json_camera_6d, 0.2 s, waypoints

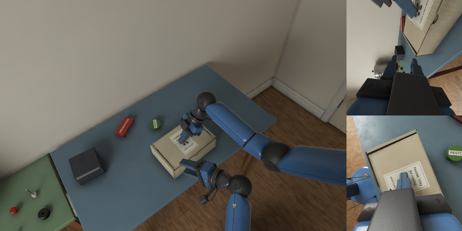R 40 107 1056, -39 72 57, -45 -69 57, 0. L 47 197 920, -75 -14 64, 31 79 54, 40. Base. Camera 1000, -8 -61 -79
{"right": {"position": [0.040, 0.107, 1.056], "rotation": [-0.803, 0.030, -0.596, -0.449, -0.689, 0.569], "gripper": 0.000}, "left": {"position": [0.047, 0.197, 0.920], "rotation": [0.580, -0.602, 0.549, 0.306, 0.785, 0.538], "gripper": 0.040}, "base": [0.000, 0.000, 0.000]}

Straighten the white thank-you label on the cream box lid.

{"right": {"position": [0.044, 0.109, 1.048], "rotation": [-0.805, 0.030, -0.593, -0.448, -0.686, 0.573], "gripper": 0.000}, "left": {"position": [0.047, 0.196, 0.922], "rotation": [0.578, -0.601, 0.551, 0.305, 0.786, 0.537], "gripper": 0.040}, "base": [0.000, 0.000, 0.000]}
